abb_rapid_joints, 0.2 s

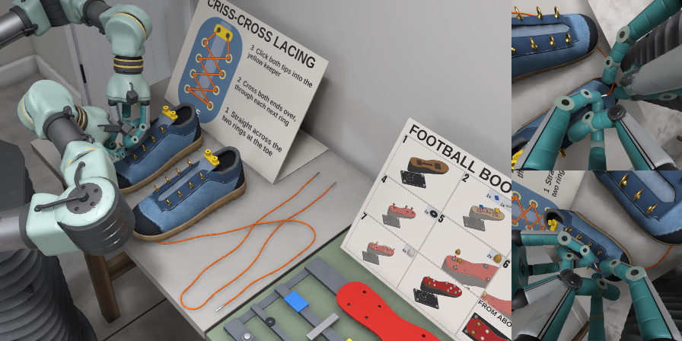R joints 102 19 -85 128 -138 92 53, 431 56 134, 44 39 -81, -70 -42 -58, 19, tips 0 24 114, 12 7 146, -13 7 147. L joints 96 37 -84 101 -93 98 -115, 453 79 118, -18 -41 -90, -83 -42 36, 9, tips 0 -27 101, 6 2 144, -4 0 143. Torso joints 202. Base. Camera 461 -954 1000, 18 69 -70, 97 -26 0
T_ROB_R: MoveAbsJ [101.5,19.3,-85.4,128.3,-137.8,91.9,53.3], vmax, fine, tool0;
T_ROB_R: g_MoveTo 19.1;
T_ROB_R: Set_thumb [0.0,24.4,114.1];
T_ROB_R: Set_index [11.7,6.7,146.4];
T_ROB_R: Set_middle [-12.8,7.4,147.4];
T_ROB_L: MoveAbsJ [96.4,36.6,-83.5,100.9,-93.2,97.8,-114.7], vmax, fine, tool0;
T_ROB_L: g_MoveTo 9.0;
T_ROB_L: Set_thumb [0.0,-27.4,100.7];
T_ROB_L: Set_index [6.1,2.4,143.8];
T_ROB_L: Set_middle [-3.6,-0.2,143.4];
Set_torso [201.6];
Set_base [0.0,0.0,0.0];

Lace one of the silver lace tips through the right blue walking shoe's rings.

T_ROB_R: MoveAbsJ [102.1,19.4,-85.8,129.2,-138.7,91.9,52.9], vmax, fine, tool0;
T_ROB_R: g_MoveTo 19.0;
T_ROB_R: Set_thumb [0.0,24.3,113.7];
T_ROB_R: Set_index [12.2,6.5,146.5];
T_ROB_R: Set_middle [-11.9,7.7,146.6];
T_ROB_L: MoveAbsJ [96.1,36.7,-83.5,100.6,-92.9,97.9,-115.7], vmax, fine, tool0;
T_ROB_L: g_MoveTo 19.3;
T_ROB_L: Set_thumb [0.0,-27.4,100.6];
T_ROB_L: Set_index [-10.3,6.8,133.1];
T_ROB_L: Set_middle [13.0,0.2,133.5];
Set_base [0.0,-0.2,0.0];
